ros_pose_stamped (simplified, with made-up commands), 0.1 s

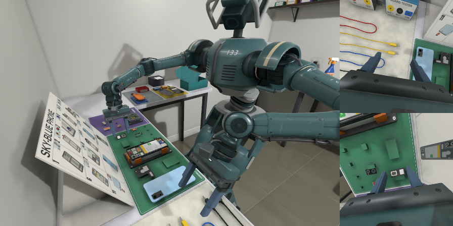R 574 -143 36, 0 17 -99, 100 0 -1, 52. L 513 327 83, 57 0 -83, 0 -100 1, 81. Base. Camera 696 536 454, -45 -77 -45, -86 51 -2
right_pose: {position: {x: 0.5738, y: -0.1430, z: 0.0356}, orientation: {x: -0.706, y: -0.704, z: -0.058, w: 0.061}}
right_gripper: {position: 0.0523}
left_pose: {position: {x: 0.5127, y: 0.3273, z: 0.0833}, orientation: {x: 0.955, y: 0.001, z: 0.296, w: 0.002}}
left_gripper: {position: 0.0810}
base: {forward: 0.0000, left: 0.0000, turn_left: 0.000}

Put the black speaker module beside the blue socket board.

right_pose: {position: {x: 0.5738, y: -0.1431, z: 0.0342}, orientation: {x: -0.700, y: -0.709, z: -0.059, w: 0.059}}
base: {forward: 0.0000, left: -0.0002, turn_left: 0.000}
